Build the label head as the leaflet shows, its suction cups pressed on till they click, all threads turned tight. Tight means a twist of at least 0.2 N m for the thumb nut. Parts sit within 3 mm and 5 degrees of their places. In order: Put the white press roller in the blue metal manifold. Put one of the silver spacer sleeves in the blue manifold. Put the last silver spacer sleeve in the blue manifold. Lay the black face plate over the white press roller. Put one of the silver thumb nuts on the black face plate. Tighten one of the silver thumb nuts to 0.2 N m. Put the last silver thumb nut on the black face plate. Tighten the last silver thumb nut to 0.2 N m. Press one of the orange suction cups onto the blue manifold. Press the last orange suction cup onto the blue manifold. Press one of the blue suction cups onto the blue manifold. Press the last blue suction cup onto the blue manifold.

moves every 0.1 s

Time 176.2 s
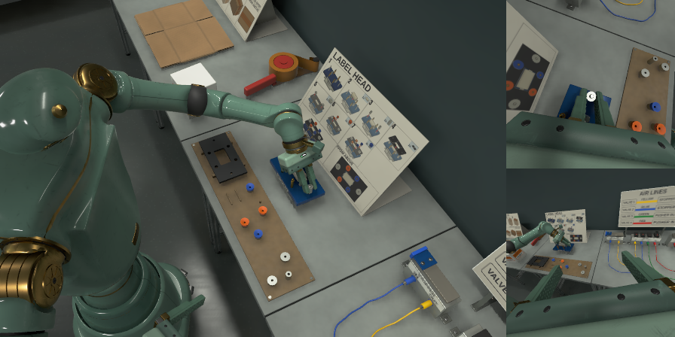C553 R492686307566541563570495429110e407713254 L542767424531581450415500447015e460733482

L500509500
L500504500
hold
hold
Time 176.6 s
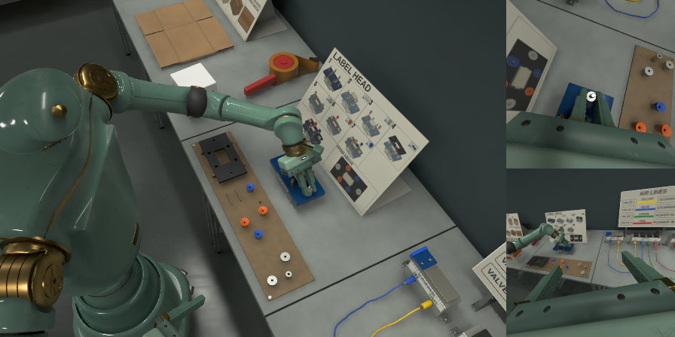C553 R492686307566541563570495429110e407713254 L542769424531581450415500447015e460734482

L500500500500500500523
hold
hold
hold
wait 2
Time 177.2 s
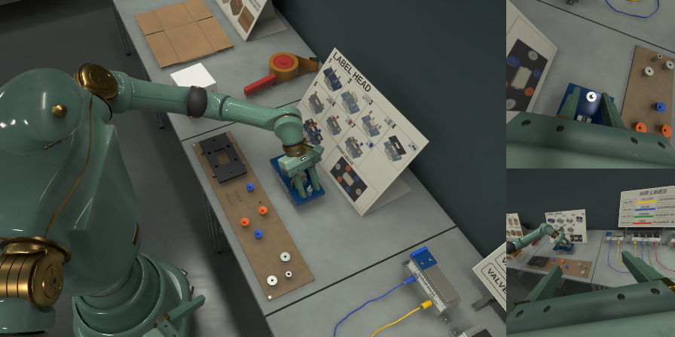C553 R492686307566541563570495429110e407713254 L542769424531581450415500447038e460734482

L499489500500501500500
L498476499500504500500e506491501
L498461495500509500500
L496453489500514500500
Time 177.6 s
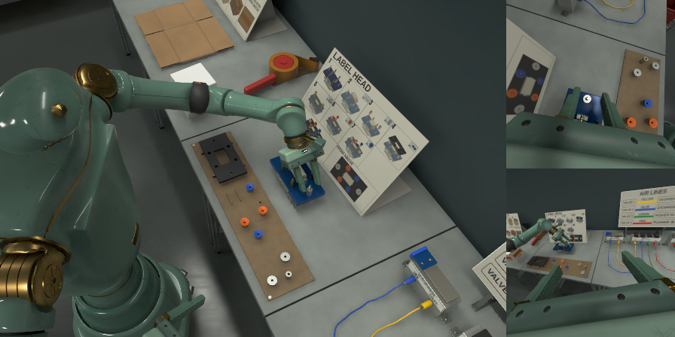C553 R492686307566541563570495429110e407713254 L542758422527581447411500455038e462730482

L493453480499517500500
L491459470499518501500
L489473459499518501500
L487487451499518500500
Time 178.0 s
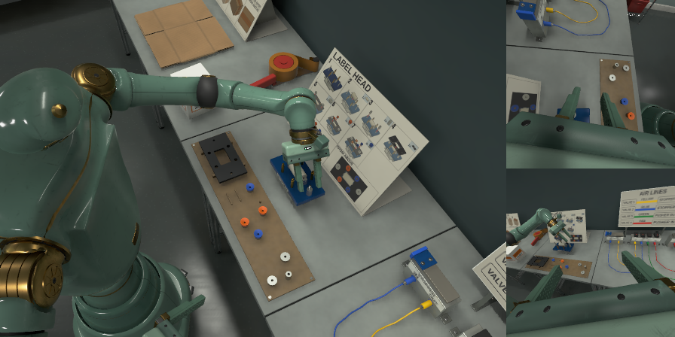C553 R492686307566541563570495429110e407713254 L538744409512580442402499479038e470720478

L486502448499518500500e513499467
L486512450499517500500
L486521452499517500500
L486526455499517499500
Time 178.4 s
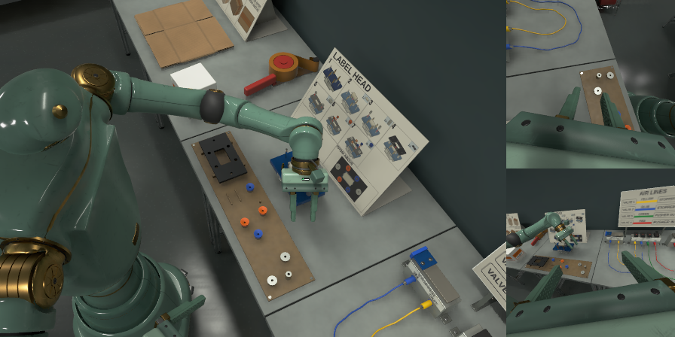C553 R492686307566541563570495429110e407713254 L532750388497580440400499505038e475720464

L487531459499518499500
L488535462499517500500
L489537467500516500500
L489536474500515500500
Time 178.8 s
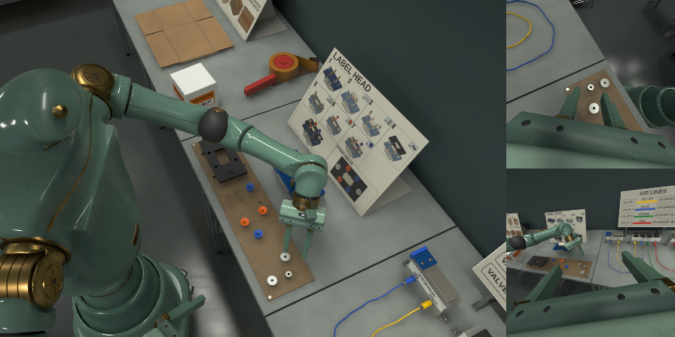C553 R492686307566541563570495429110e407713254 L527764373482579442404499529038e476720447

L492529483500512499500
L495520491500507499500
L498510497500503499500
L499503499500501500500
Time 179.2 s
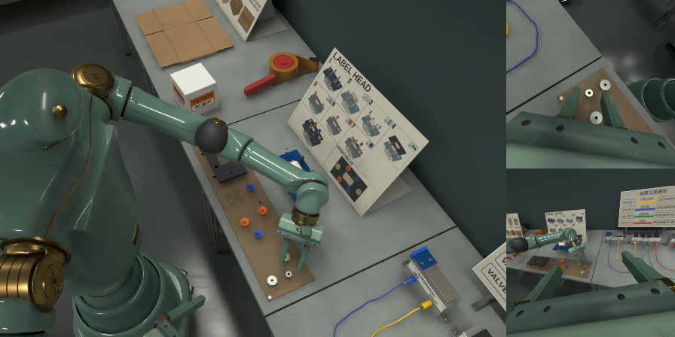C553 R492686307566541563570495429110e407713254 L525772369477579443408500538038e476719437

hold
L500499500
hold
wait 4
L499506498
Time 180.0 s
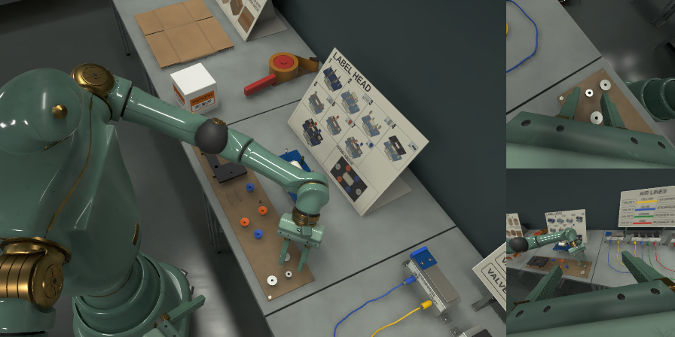C553 R492686307566541563570495429110e407713254 L525772369476579443408500538038e476719436

L498513496
L497518494
L498519495
L498516495
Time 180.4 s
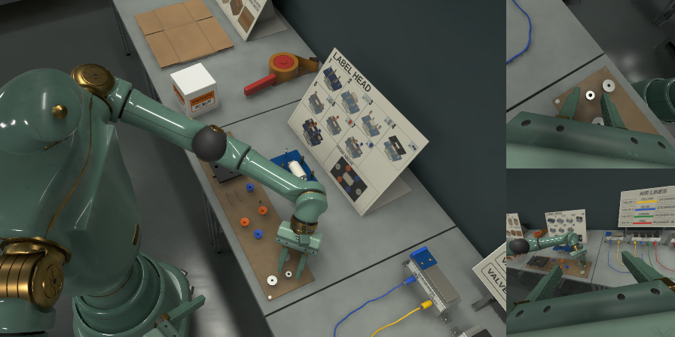C553 R492686307566541563570495429110e407713254 L524779367476579443408500538038e475719431

L498513496
L499507498
hold
hold
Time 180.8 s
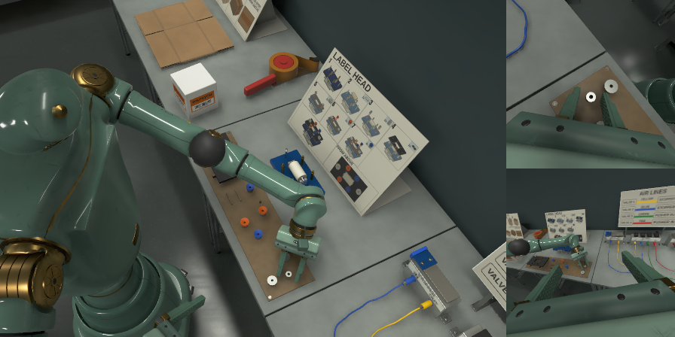C553 R492686307566541563570495429110e407713254 L524782366476579443408500538038e474717425

hold
L500500500500500500462
hold
hold
hold
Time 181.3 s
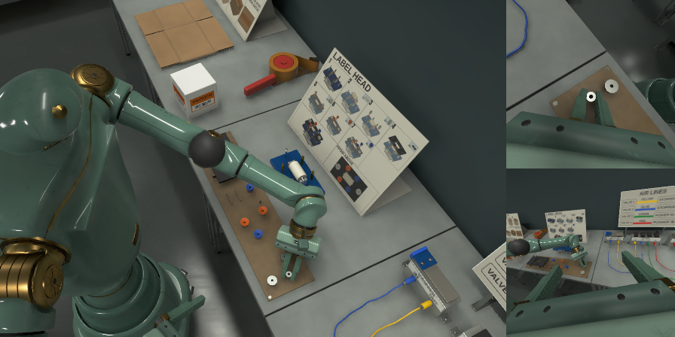C553 R492686307566541563570495429110e407713254 L524782366476579443408500538015e474717424

L500497500
L500488502500498500500
L500478505500495500500
L498474519499491500500e499526558
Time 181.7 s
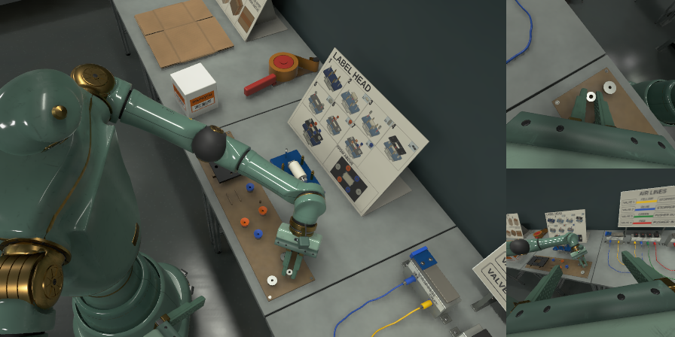C553 R492686307566541563570495429110e407713254 L524778366478579443406500535015e474721434

L498473529499488500500e495523558
L497475540499485500500e490521561
L496477547500483501500e486517561
L497479553500481501500
